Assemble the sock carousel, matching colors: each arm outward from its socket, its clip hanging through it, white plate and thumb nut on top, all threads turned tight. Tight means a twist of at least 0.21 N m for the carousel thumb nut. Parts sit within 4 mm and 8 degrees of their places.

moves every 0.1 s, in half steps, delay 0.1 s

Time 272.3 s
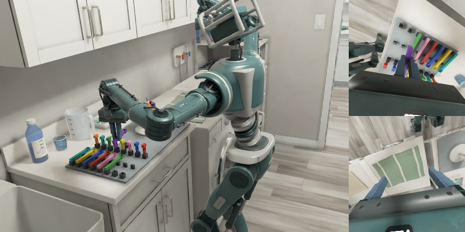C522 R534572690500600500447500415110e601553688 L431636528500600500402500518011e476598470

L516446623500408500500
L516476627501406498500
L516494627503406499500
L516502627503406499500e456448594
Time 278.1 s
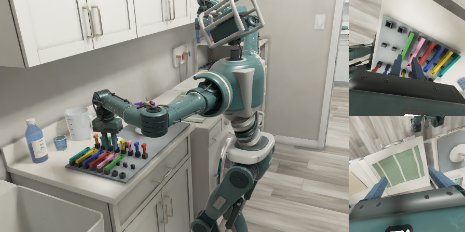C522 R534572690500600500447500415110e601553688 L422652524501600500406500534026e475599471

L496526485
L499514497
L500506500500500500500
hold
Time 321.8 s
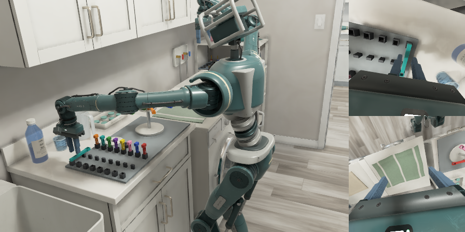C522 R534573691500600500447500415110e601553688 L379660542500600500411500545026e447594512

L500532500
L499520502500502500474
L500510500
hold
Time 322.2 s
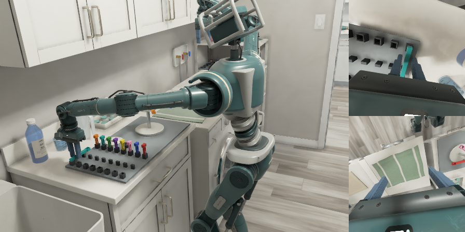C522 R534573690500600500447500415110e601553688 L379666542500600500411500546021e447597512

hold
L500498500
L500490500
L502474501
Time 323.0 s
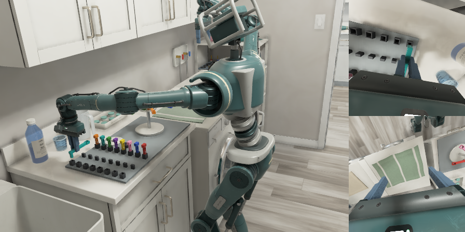C522 R534572690500600500447500415110e601553688 L381655542500600500411500545011e448592509

L595430537501482498500e530468441
L612430553501478498500e523472458
L613418571499474497500e517466481
L606406586499472497500
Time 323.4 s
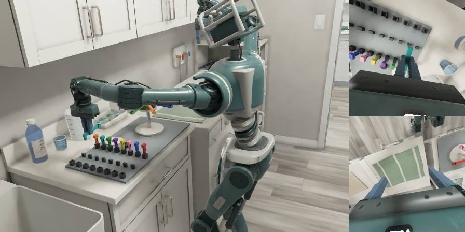C522 R534573690500600500447500415110e601553688 L399639550499600501406499534011e454584498

L594418598501472498500
L584440607501474498500
L572466615501474498500e487460571
L567486621501474498500e487460584
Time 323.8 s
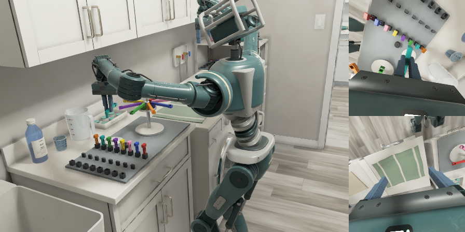C522 R534573690500600500447500415110e601553688 L418622570499600500401499515011e454576503

L562498623501472498500e488468591
L561500625501472498500e492476599
L559500624503472499500e498478604
L560500622502474501500e506482605
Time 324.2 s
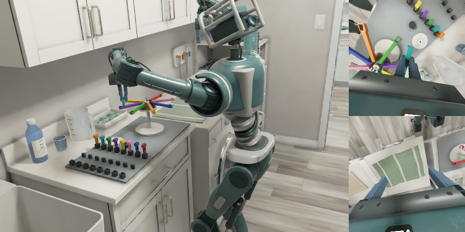C522 R534572690500600500447500415110e601552688 L431620596500600500400500495011e451569523

L559500613502474501500e512484601
L560502603502476501500e517488595
L551502579500480500500e518492573
L539506554500486500500e514498552
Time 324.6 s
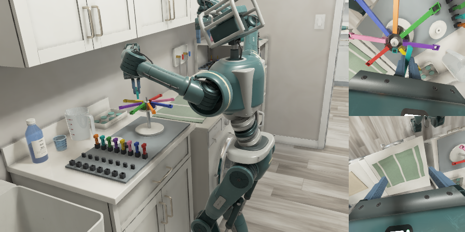C522 R534572691500600500447500415110e601552688 L444621620499600501403499476011e453566545

L522512529e506504527
L510518513503498499500e500506509
L501518503
L500514500
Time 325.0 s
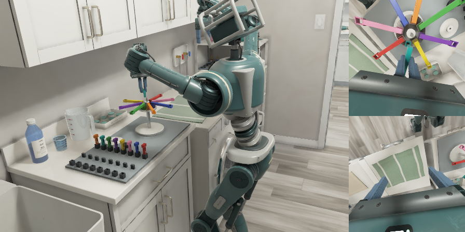C522 R534573691500600500447500415110e601553688 L449623628499600501405499470011e455566552

L498510499
hold
hold
hold
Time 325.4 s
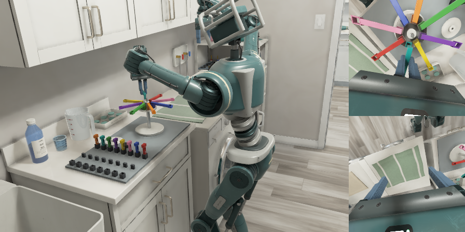C522 R534573691500600500447500415110e601553688 L449625628499600501405500470011e455567552

L500502500
L502506501
L502514501498498499500
L500520500
L500524500
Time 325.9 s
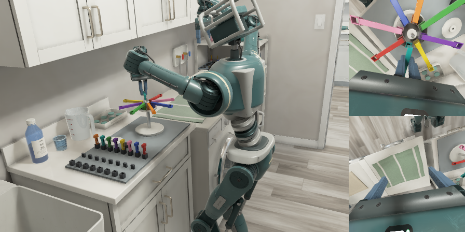C522 R534573690500600500447500415110e601553688 L449627628499600501405500470011e454567553

L500526500
L500526500
L500524500
L500516500
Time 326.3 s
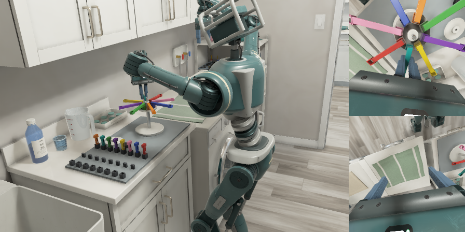C522 R534573690500600500447500415110e601553688 L449632628499600500405500469011e453570553

L500510500
hold
hold
hold
L500506500501500498515
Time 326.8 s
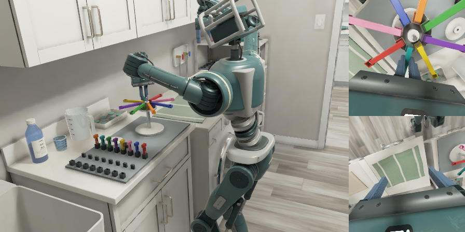C522 R534573690500600500447500415110e601553688 L449634628499600501405499469011e453571553

hold
hold
hold
L500492500
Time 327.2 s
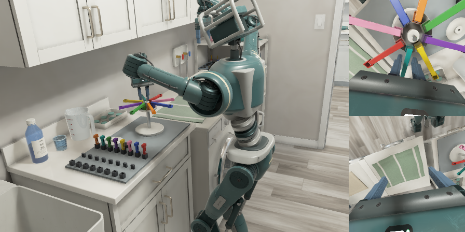C522 R534573691500600500447500415110e601553688 L449635628500600501405500469026e453571553

L500480500
L500460496500502500500e507478494
L501438487500504500500e511468485
L502438466499510502500
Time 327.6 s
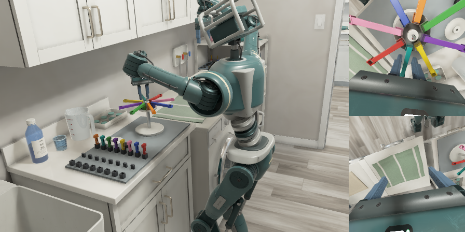C522 R534572691500600500447500415110e601552688 L449630628500600501405500470026e453569552

L501460437499516502500
L502482405500524500500
L505494380501530498500e487502381
L506498367500534500500e494510369
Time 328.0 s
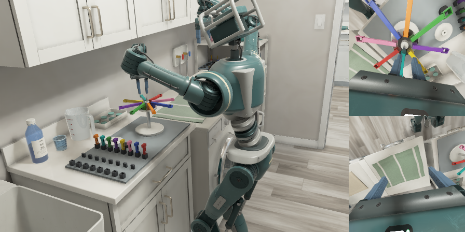C522 R534573691500600500447500415110e601553688 L450621616499600501402500480026e453565540

L507502364498536499500e504520366
L508508362498538499500e513532366
L507518359498538499500e522546365
L505538358497538501500e533562366
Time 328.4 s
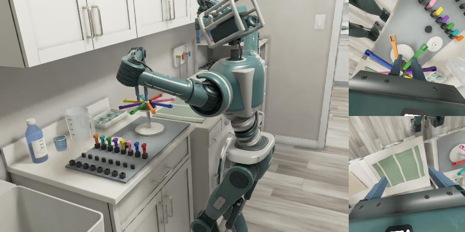C522 R534573691500600500447500415110e601553688 L452621588500600501400500506026e454569511

L505564360497536501500e544582369
L505584369498534499500e556594376
L507594379498532499500e569592393
L505586404498526499500
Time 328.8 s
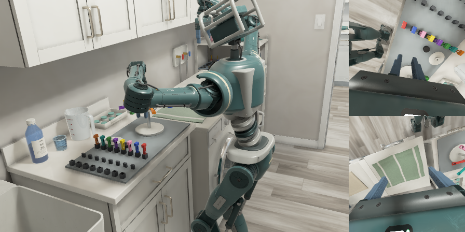C522 R534573690500600500447500415110e601552688 L453633559500600501405500532026e463586484

L505564434497518501500
L501542463497510501500
L500524485
L500512496
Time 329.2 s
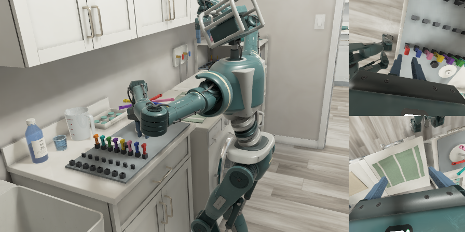C522 R534572690500600500447500415110e601553688 L455647543500600500411500545026e475598471

L500506500
hold
hold
hold
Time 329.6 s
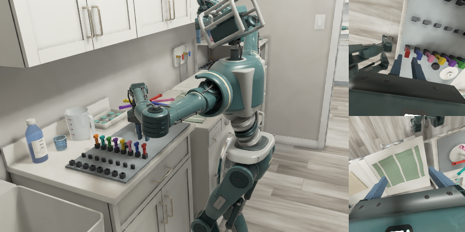C522 R534573690500600500447500415110e601553688 L455649543500600500411500545026e475598471

L498506499
L496512498
L496524498
L498534499
L500532500
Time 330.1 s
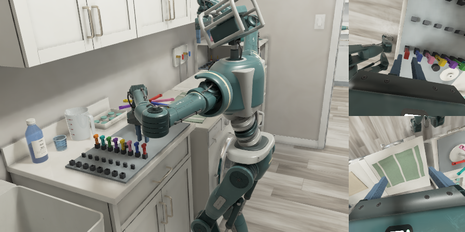C522 R534573690500600500447500415110e601552688 L454652543500600500411500545026e475599470

L500522500500500500474
hold
L500504500
hold
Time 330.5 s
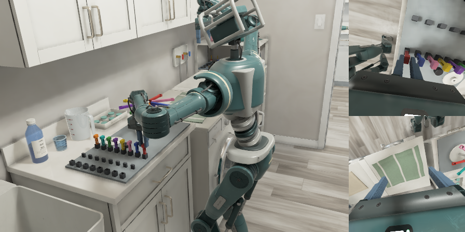C522 R534573690500600500447500415110e601552688 L454657542500600500411500545014e475599470

L500498500
L500490500
L500474500
L501442503
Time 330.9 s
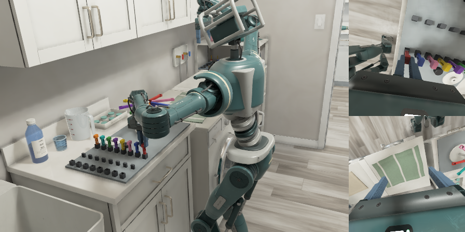C522 R534573690500600500447500415110e601553688 L454656543500600500411500545013e475599470

L503410512
L506390536
L510382561e447430555
L514382592e438400586
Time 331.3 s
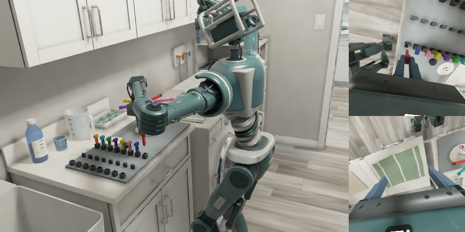C522 R534572690500600500447500415110e601553688 L455639546500600500411500545013e472595473

L519386615497500501500
L523410632
L525438638
L524468639500500500500e473432637
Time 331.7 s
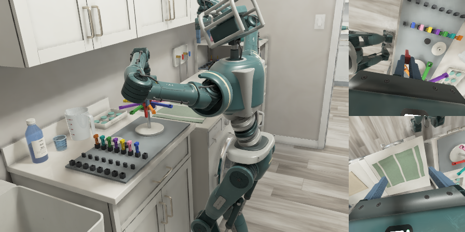C522 R534573690500600500447500415110e601552688 L458616569499600498411500545013e459573495

L522490639e485446640
L521500640499500502500e493462641
L521504640e504476641
L521504640500502500500e512486641
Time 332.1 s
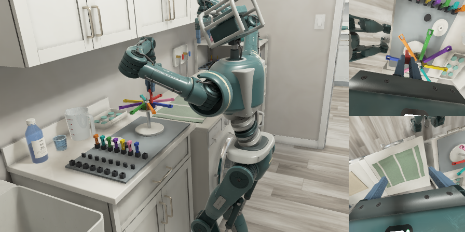C522 R534573690500600500447500415110e601552688 L463611598499600497411500545013e455561525

L520502638e524494639
L519502635499500502500e534502633
L518504628e541510625
L513502604e539514600
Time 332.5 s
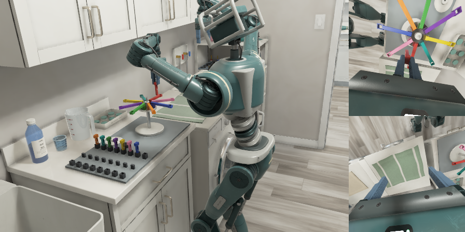C522 R534573690500600500447500415110e601552688 L467612627499600496411501546013e460559555

L508502576e534514572
L501506542
L498510519
L498512505
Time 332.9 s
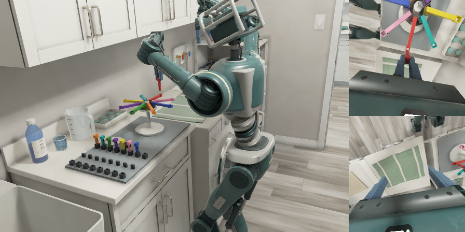C522 R534573691500600500447500415110e601553688 L470612644498600495411500546013e467562571

L497512501
L498510499
hold
hold
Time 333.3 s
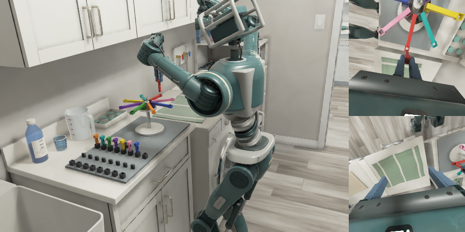C522 R534573690500600500447500415110e601553688 L470614645498600496411500546013e466563572

L500500500
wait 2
L502502501499500502500
L501506503498500504500
L501512503
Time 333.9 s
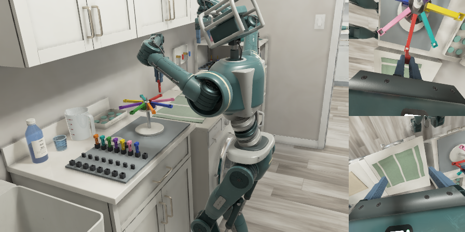C522 R534573690500600500447500415110e601553688 L470615645497600496411500546013e466563572

L500520500
L498524499
L498522499
L500514500
